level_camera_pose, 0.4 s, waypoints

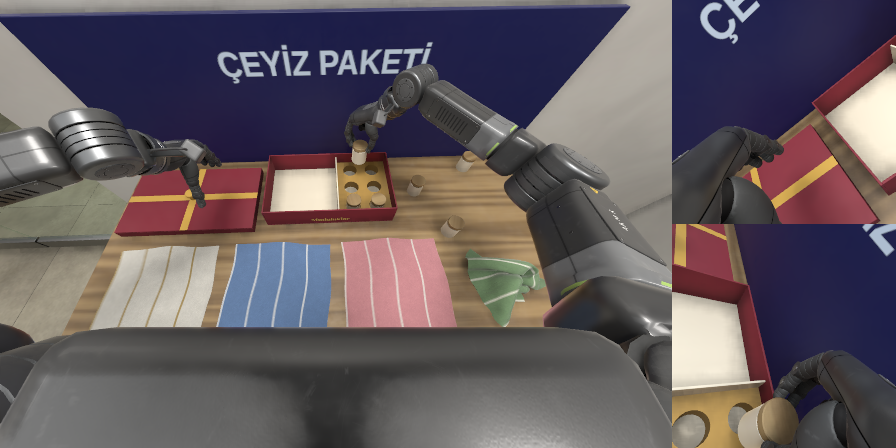R 72 460 523, 0 100 -1, -80 1 60, 37, tips 15 20 124, 24 72 125, 6 72 126, -10 43 56, -22 42 51. L -292 401 336, 0 100 0, 0 0 -100, 96, tips 15 12 123, 21 -106 124, 4 -106 125, -13 -107 122, -28 -104 102. Base. Head 0 60. Camera 613, 0 87 49, 100 0 0
R518615381500600499420501560037t500500500i500500500m500500500r500500500l500500500 L427600334500600500500500400096t500500500i500500500m500500500r500500500l500500500 B500500500 E500500

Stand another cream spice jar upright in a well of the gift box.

R511623384500600500418500557023t501517496i499493498m500492498l501499501
